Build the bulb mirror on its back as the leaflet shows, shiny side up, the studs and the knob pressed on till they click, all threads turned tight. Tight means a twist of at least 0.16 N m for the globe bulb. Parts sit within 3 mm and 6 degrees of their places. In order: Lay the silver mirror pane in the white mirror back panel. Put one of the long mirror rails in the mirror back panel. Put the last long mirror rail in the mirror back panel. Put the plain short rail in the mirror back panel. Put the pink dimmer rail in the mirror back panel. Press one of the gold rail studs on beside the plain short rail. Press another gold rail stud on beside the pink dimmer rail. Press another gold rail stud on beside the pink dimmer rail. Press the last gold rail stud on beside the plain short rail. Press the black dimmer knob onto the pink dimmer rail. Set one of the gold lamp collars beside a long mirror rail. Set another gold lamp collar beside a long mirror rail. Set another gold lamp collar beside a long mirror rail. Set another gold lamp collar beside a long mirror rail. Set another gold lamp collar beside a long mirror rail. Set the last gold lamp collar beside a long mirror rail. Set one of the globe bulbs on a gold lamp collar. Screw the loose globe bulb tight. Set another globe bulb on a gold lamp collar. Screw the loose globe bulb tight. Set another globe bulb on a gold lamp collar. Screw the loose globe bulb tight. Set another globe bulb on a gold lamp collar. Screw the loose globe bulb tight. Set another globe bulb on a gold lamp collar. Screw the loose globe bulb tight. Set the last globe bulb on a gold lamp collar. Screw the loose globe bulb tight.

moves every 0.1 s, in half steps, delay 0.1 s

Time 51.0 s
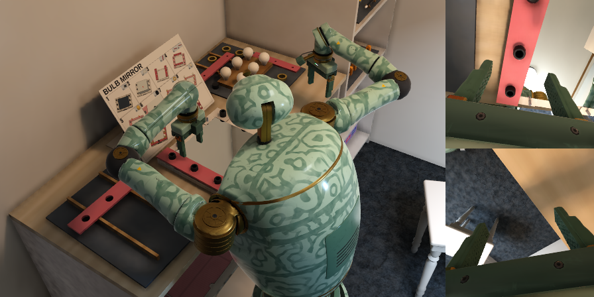C543 R575779631500600500449500586090e625741582 L462778556500600500562500578072e423731496

hold
hold
B500500497
B500500488
B500501474
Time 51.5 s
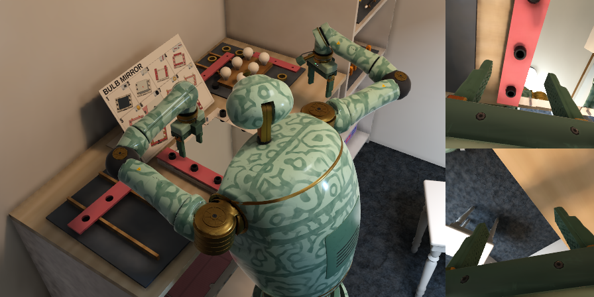C543 R575779631500600500449500586090e626741582 L462778556500600500562500578072e423731496

B501501460
B501502447
B501502438
L502498499 B500502431
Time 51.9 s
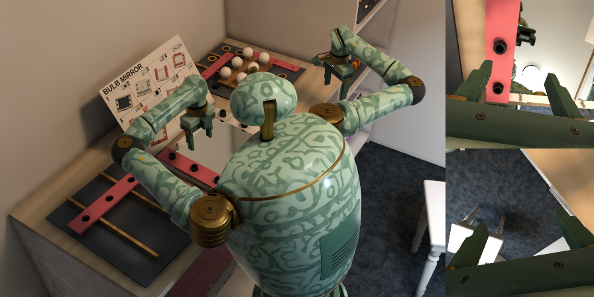C543 R592779627500600500459500591090e637741572 L471778565500600500571500571072e426731509

B500502427
B501502426
B501502428
B501502435
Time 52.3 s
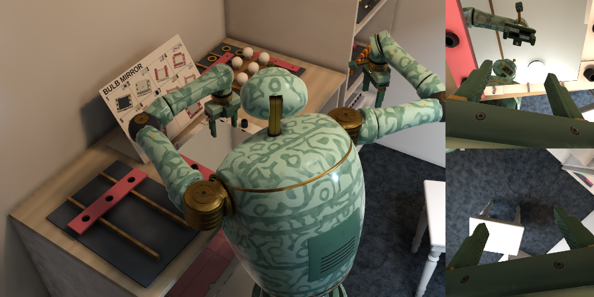C543 R622779613500600500479500598090e654741550 L491778578500600500584500554072e435731533

B501502443
B500501455
B500501468
B500500484
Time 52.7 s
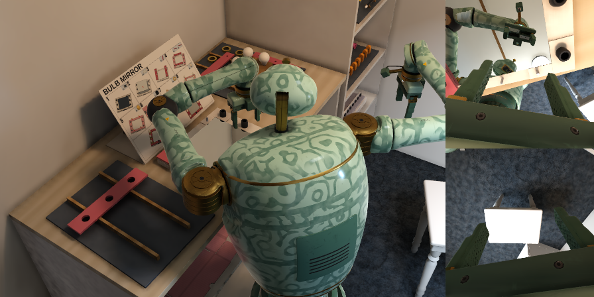C543 R644779597500600500496500600090e665741530 L509778585500600500592500539072e446731551

hold
hold
hold
L498498497
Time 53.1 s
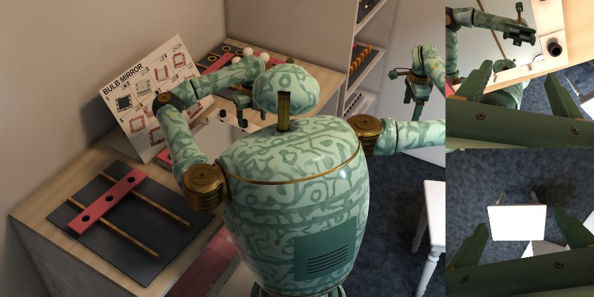C543 R647779594500600500499500600090e667741527 L512778586500600500593500537072e448731553

L485500491500496500500
L465500482500490500500
L440502469500480500500
L419502459500470500500
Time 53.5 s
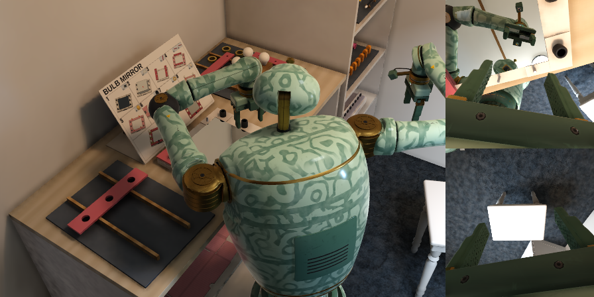C543 R647779595500600500499500600090e667741527 L508778584500600500592500540072e444731552

L403502450500460500500
L395504446499452498500
L390504442497444499500
L387504441498438501500
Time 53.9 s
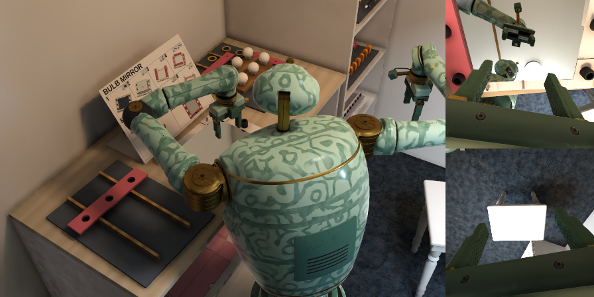C543 R647779595500600500499500600090e666741527 L489779575501600501577499564072e425729539

L388504443498434501500
L390504442497432499500
L388502443497430499500
L387502441498430501500
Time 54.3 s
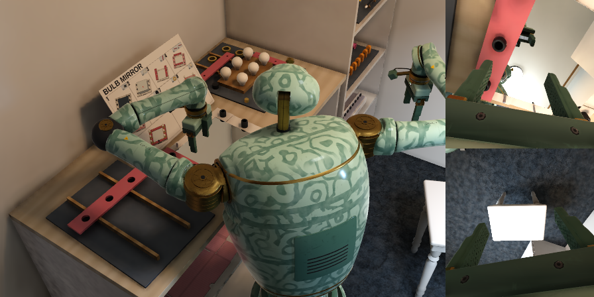C543 R647779595500600500499500600090e666741527 L466780562501600501540499592072e408727517

L390504442498430501500
L388504443498430501500
L388504443497430499500
L387504441498432501500
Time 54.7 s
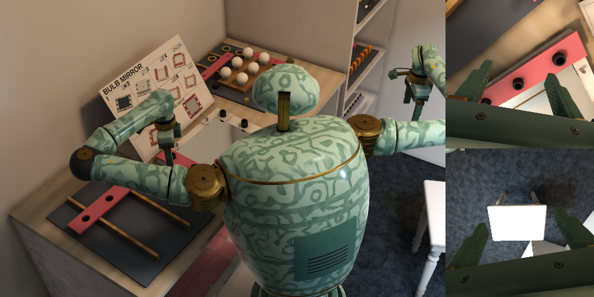C543 R647779595500600500499500600090e666741527 L442781550500600501489499599072e399730491

L388504443498436501500
L388504443498440501500
L392504445498448501500
L396504447498454501500
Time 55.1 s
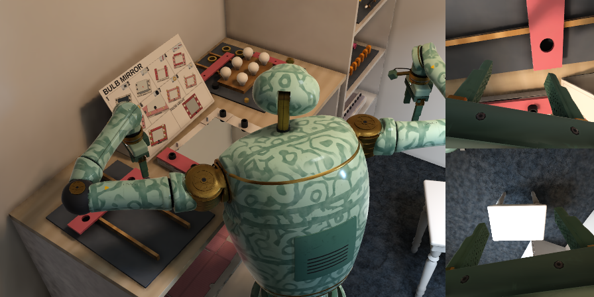C543 R647779594500600500499500600090e666741527 L419782538501600501445500583072e399737469

L414504457498464501500
L434502466498476501500
L455502477499486503500
L470500483499490503500
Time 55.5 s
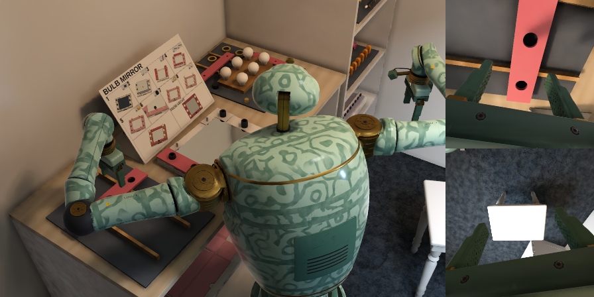C543 R647779594500600500499500600090e666741527 L401782528501600500424501566072e401741457

L479500489
L483500492500496500500
hold
L498500497500498500500
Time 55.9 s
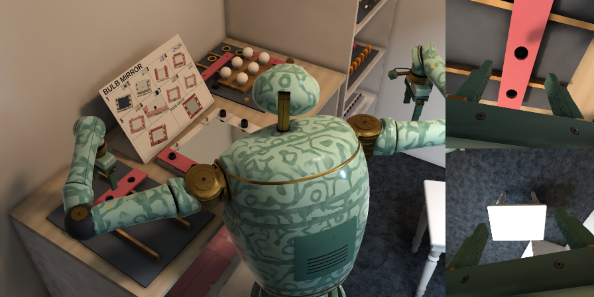C543 R647779595500600500499500600090e666741527 L395783526500600500421500562072e402742455

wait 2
L500498500
hold
L500506500
L500522500
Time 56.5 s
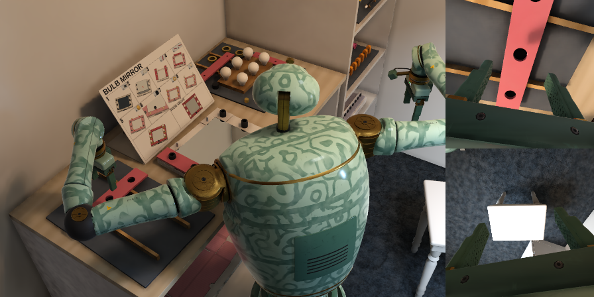C543 R647779595500600500499500600090e666741527 L395783526500600500421500561072e402742455

L500538500
L498548501
L498550501
L500548500
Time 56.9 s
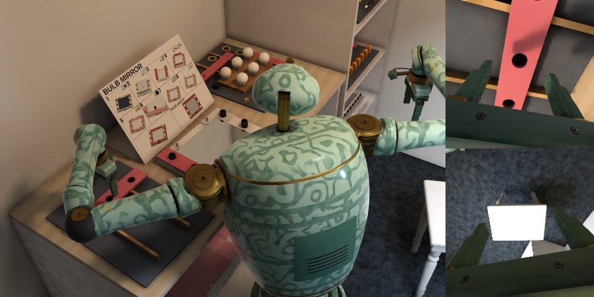C543 R647779595500600500499500600090e666741527 L395791526500600500421500561072e402743454

L500542500
L500538500
L500530500
L500520500
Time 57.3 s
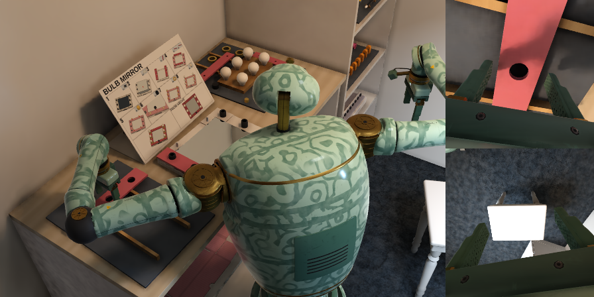C543 R647779595500600500499500600090e666741527 L395801526500600500421501561072e402744454

L502510499
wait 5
L500498500
hold
hold
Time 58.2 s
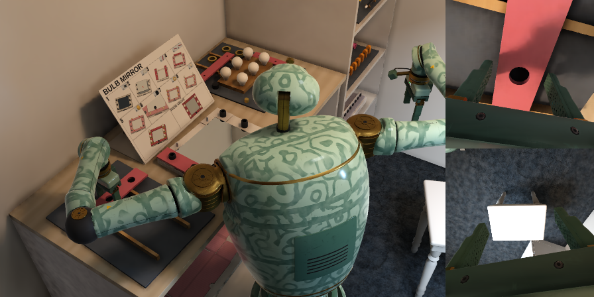C543 R647779595500600500499500600090e666741527 L395802526500600500421500561072e402744454

hold
L500500500500500500460
L500500500500500500460
L500500500500500500460
L500498500501500502490
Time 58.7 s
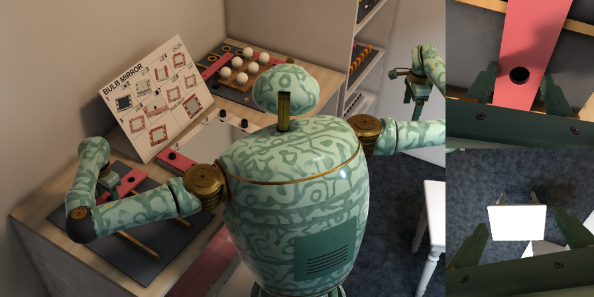C543 R647779595500600500499500600090e666741527 L395802526500600500421500561057e402744454

L502498499501500502490
L502500499500500500490
L500490500
L499472498
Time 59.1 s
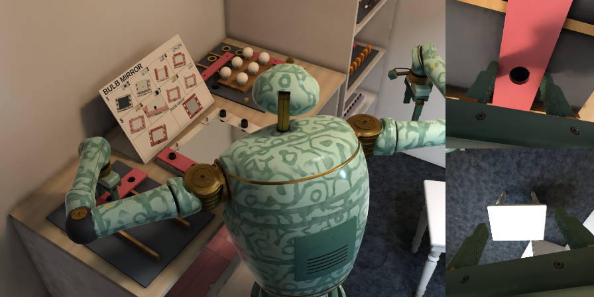C543 R647779595500600500499500600090e666741527 L395802526500600500421500561057e402744454

L515460509
L544456524
L573464544
L593482557
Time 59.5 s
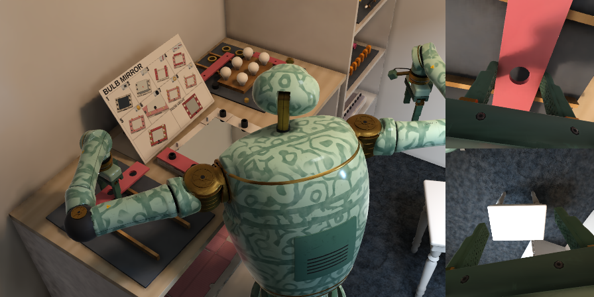C543 R647779594500600500499500600090e666741527 L399795528500600500421500561057e401743456

L602496564e483474582
L604498564e487466591
L605498566500510500500
L604500567500528500500
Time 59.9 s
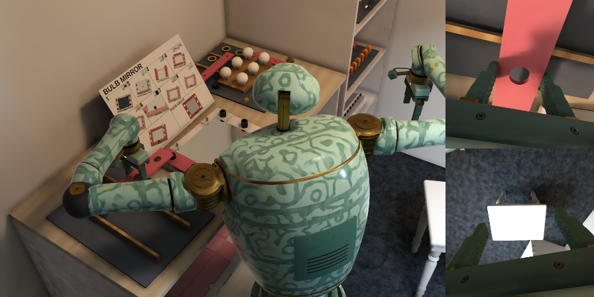C543 R647779594500600500499500600090e667741527 L420793542499600500421500561057e398737473

L602498573502546499500
L601498574502560499500
L598498577502570499500
L598498580502578499500
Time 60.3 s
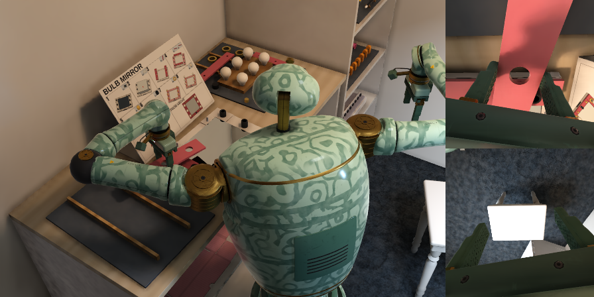C543 R647779594500600500499500600090e666741527 L441793557499600500443500582057e400732498

L596498584502582499500
L592498586502584499500
L590498587502582499500
L590500590502580499500
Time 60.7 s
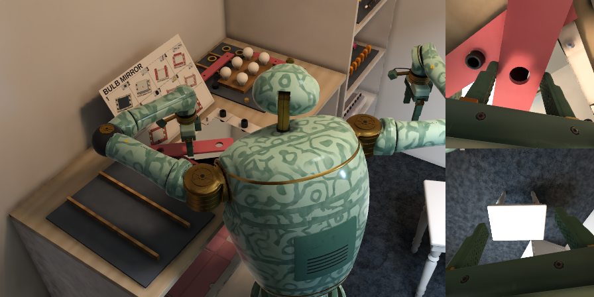C543 R647779595500600500499500600090e666741527 L461793574499600500498500600057e410733523

L584500589503570501500
L578498583503560501500
L567498569502546499500
L549500552502530499500
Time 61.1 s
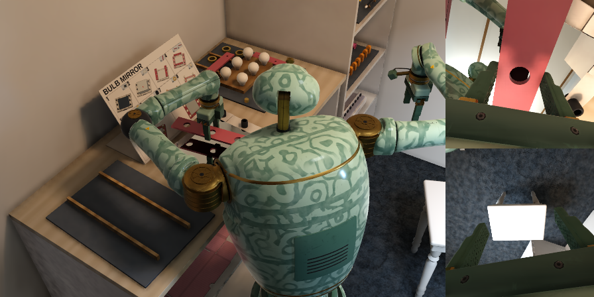C543 R647779595500600500499500600090e666741527 L479793593500600499548501588057e428737542

L531502535503518501500
L516504521503510501500
L506504510
hold
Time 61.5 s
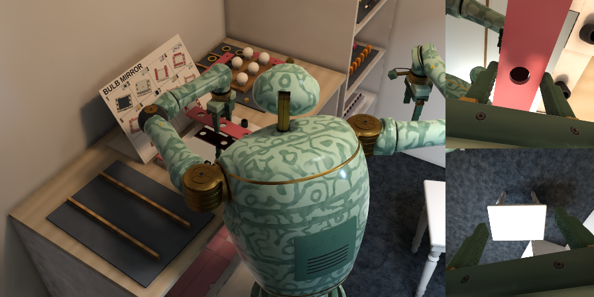C543 R647779595500600500499500600090e666741527 L487794601500600500561500579057e437739549

hold
hold
L510498505
L525498513
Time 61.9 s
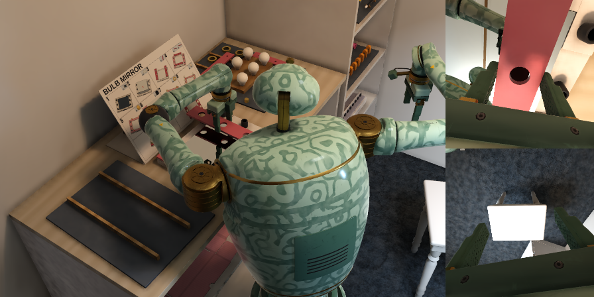C543 R647779595500600500499500600090e666741527 L487794602500600500561500579057e437740549

L544500522
L556500529
L561500533
L560500531502500499500
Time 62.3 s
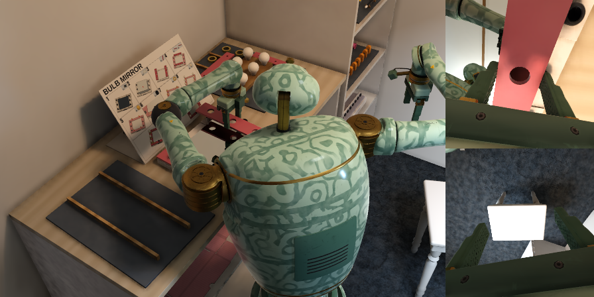C543 R647779595500600500499500600090e666741527 L497795607500600500562501579057e446740553

L547504525
L532508517
L516510507
L506508501
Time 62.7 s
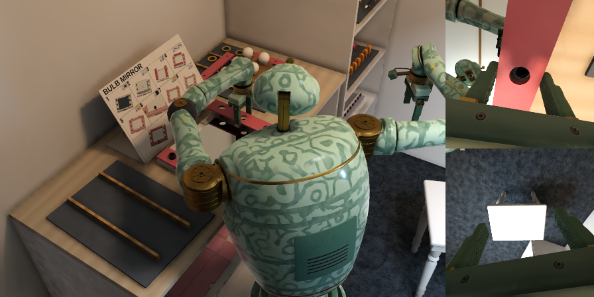C543 R647779595500600500499500600090e666741527 L506796612500600500562500579057e458741557

hold
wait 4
L499500498
hold
L501498497
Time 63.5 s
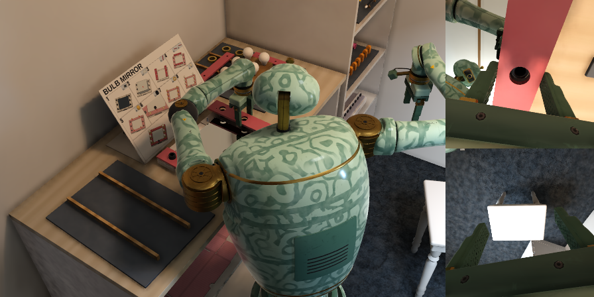C543 R647779595500600500499500600090e666741527 L506797612500600500562500579057e458742557

hold
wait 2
L500498500
L501500502
L500504500
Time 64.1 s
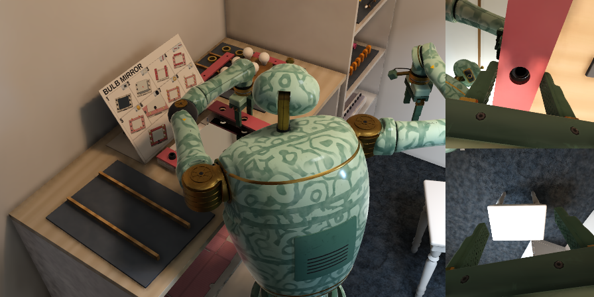C543 R647779595500600500499500600090e666741527 L506797612500600500561500579057e458742557

L500508500
L500508500
L502508499
L501508497
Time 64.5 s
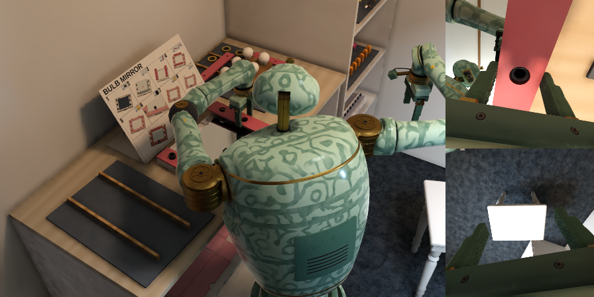C543 R647779595500600500499500600090e666741527 L506799612500600500562500579057e459743557

L499508498
L499508498
L500508500
L500508500
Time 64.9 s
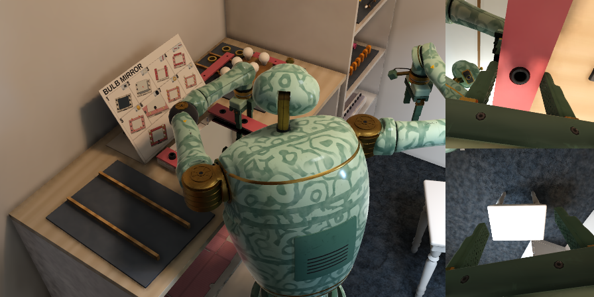C543 R647779595500600500499500600090e666741527 L506801612500600500561500579057e459744557

L500508500
L502508499
L502508499
hold
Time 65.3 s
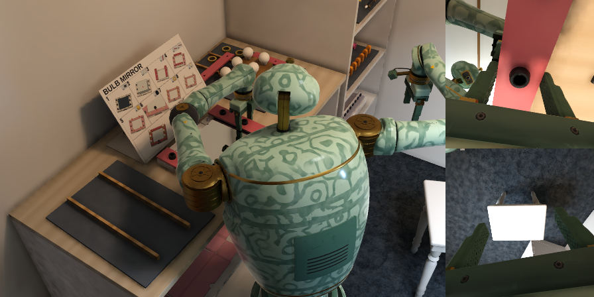C543 R647779595500600500499500600090e666741527 L506803612500600500562500579057e459746557

hold
hold
R481498500500500500460 L500502500503500501515
R459498502
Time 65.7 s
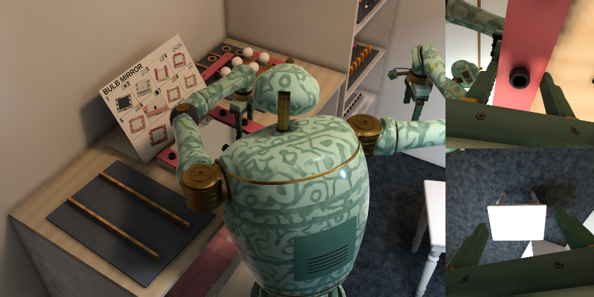C543 R647779595500600500499500600089e666741527 L506803612501600499562500579057e459746557

R430496506
R408496508 L498498501501500502500
R389496511e492506569 L497482499
R379496510e485506585 L495462496
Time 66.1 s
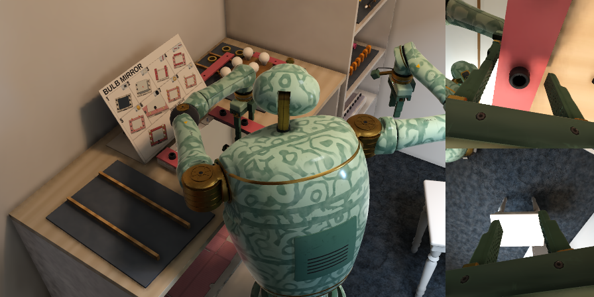C543 R631779596500600500499500600050e666742533 L506803612500600500562500579072e459746557

R375494508e479500594 L476450477
R376494510 L452448454
R389496508500500500500 L428458434e401462463
R406498505 L412470421
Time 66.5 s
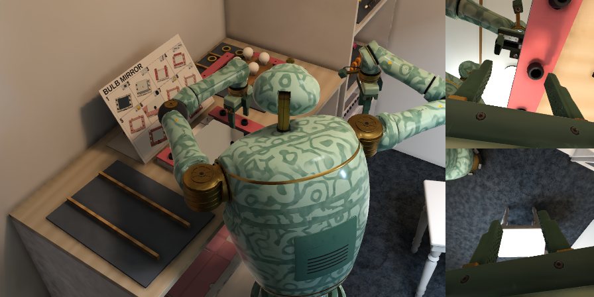C543 R605778598500600500499500600050e661741553 L500793606500600501562499579072e451740555

R431496503 L408474414
R453496504 L407476412
R471498502 L407476412
R484500501 L405476413
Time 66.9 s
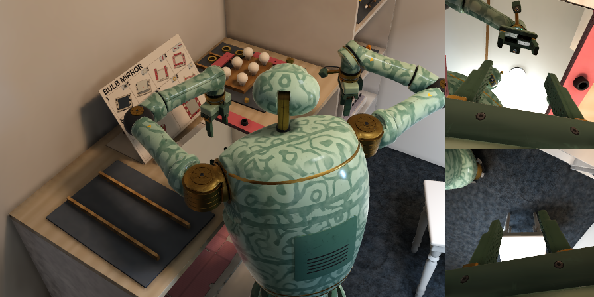C543 R591778599500600500499500600050e655739566 L480788588500600502562498579072e428735542

R493498500 L405476413
L407476412
L407476412497502499500
L406476415
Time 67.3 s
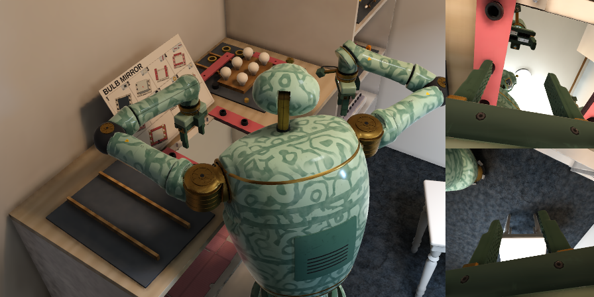C543 R590778599500600500499500600050e653739568 L460782570500600502562499579072e410732522

L406476415498502501500
L409478416
L424482428498502501500
L437484441
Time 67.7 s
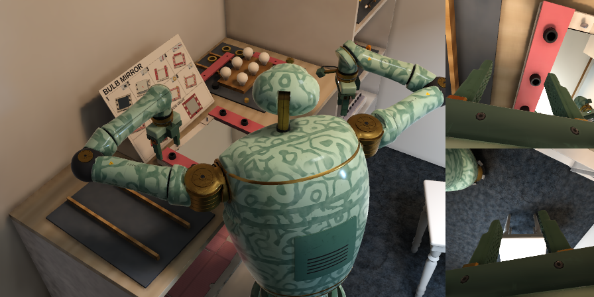C543 R590778599500600500499500600050e654739568 L441778552500600502563498578072e400733497

L454488458
L470492471
L482496483
L487496487
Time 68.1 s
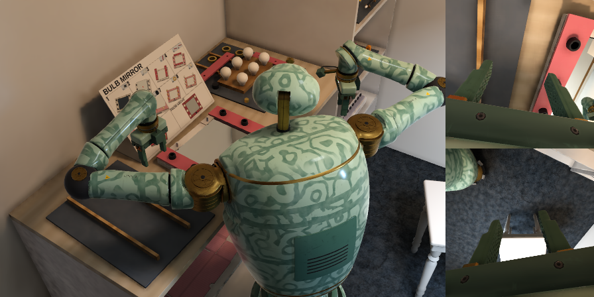C543 R590778599500600500499500600050e654739568 L433775544500600501563499578072e398734482

hold
hold
hold
hold
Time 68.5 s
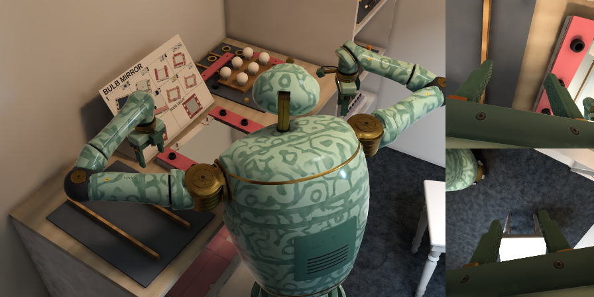C543 R590778599500600500499500600050e653739568 L432775543500600501563499578072e398734480

L499500498
B500499502
B501494508
B502488518
B503482530
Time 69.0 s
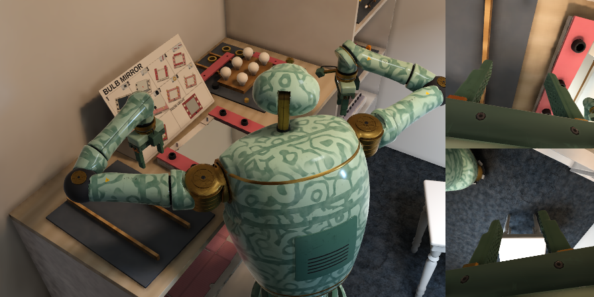C543 R589777600500600500498500600050e653739570 L431775542500600501562499578072e399735479

B504477539
B506471548
B507465557
B508461564
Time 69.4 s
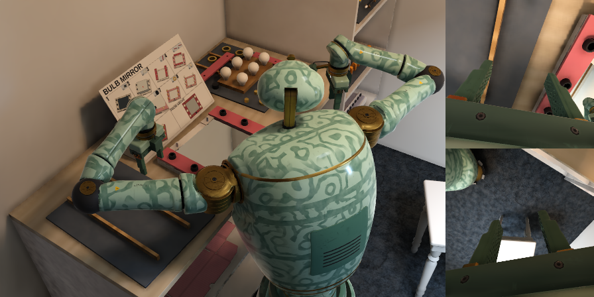C543 R583777609500600500487500599050e650739587 L433775535500600501553499585072e407735469

R502500499 B509458570
B510455574
B511452580
B511451580
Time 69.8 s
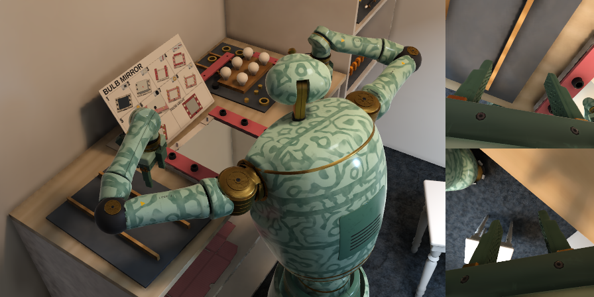C543 R570777625500600500467500594050e640739617 L437775522500600501535499594072e426735452

B511451581
B511451582
B510452580
B510454576
